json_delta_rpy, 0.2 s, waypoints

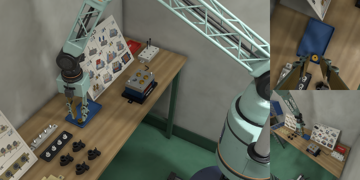R 758 278 62, 0 -1 -100, -97 -25 0, 38. Camera 54 994 1122, 36 -64 -68, -87 -50 1

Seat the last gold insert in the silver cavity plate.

{"arm": {"position": {"x": -0.8, "y": 0.0, "z": -0.6}, "rotation": {"roll": 0.4, "pitch": 0.0, "yaw": 0.0}}}
